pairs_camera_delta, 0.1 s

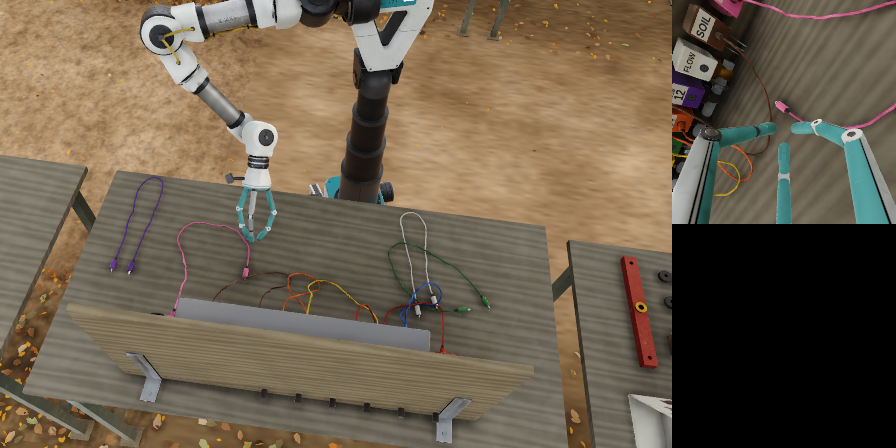R -240 37 1551, -11 97 23, 3 -23 97, 23, tips 0 -18 200, 15 9 200, -15 9 199. Base. Camera 1426, 5 -53 -85

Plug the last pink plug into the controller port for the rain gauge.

position x=-10 y=+35 z=-5 rotation rx=-0.3 ry=-0.5 rz=-0.3 grip=-9 thumb thumb_x=+0 thumb_y=+5 thumb_z=+0 index index_x=-4 index_y=-3 index_z=+0 middle middle_x=+3 middle_y=-2 middle_z=+0 | base forward=+0 left=+0 turn_left=+0.0
